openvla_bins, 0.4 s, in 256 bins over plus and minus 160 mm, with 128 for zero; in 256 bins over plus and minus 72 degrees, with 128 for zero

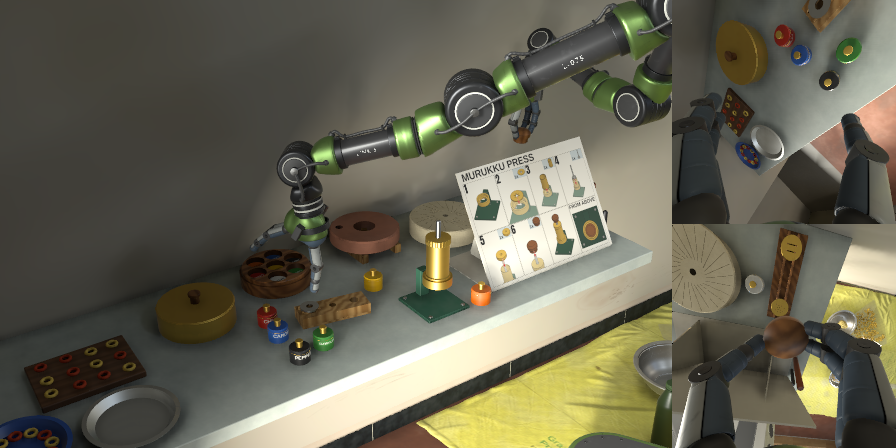R 511 -257 2240, 0 86 51, 66 -39 65, 40, tips 0 -28 144, 12 29 146, -12 29 147. L -102 83 1663, -38 70 61, 79 59 -17, 126, tips 0 75 145, 12 -74 147, -12 -74 147. Base. Camera 1061, -4 -89 -45

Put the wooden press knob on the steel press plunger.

75 132 55 128 118 125 51 128 128 128 128 128 128 128 128 128 128 128 128 128 128 128 255 128 128 128 128 128 128 128 128 128 128 128 128
